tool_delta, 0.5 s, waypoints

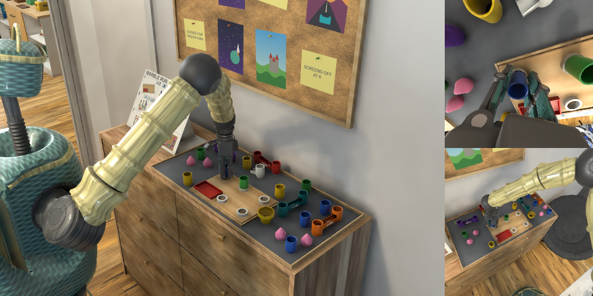R -12 972 1532, 0 100 0, 12 0 -99, 34. Base. Camera 1026, -1 49 87, 100 3 0

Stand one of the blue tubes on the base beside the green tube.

R500500500500500500524 B500500500
